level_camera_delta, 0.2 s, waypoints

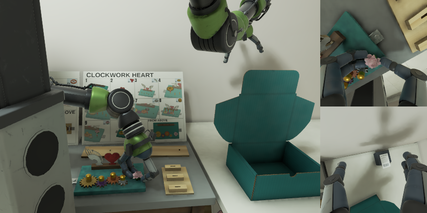R 356 115 1028, 34 81 48, 93 -37 -5, 126, tips 0 -75 146, 12 74 147, -12 74 147. L -53 444 597, 0 100 1, 79 0 -61, 25, tips 0 21 129, 12 -20 130, -12 -20 130. Base. Camera 463, 1 33 94, 100 -3 0

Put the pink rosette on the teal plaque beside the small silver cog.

R500500500 L500501500500500500499t500501501i500499500m500500500 B500500500
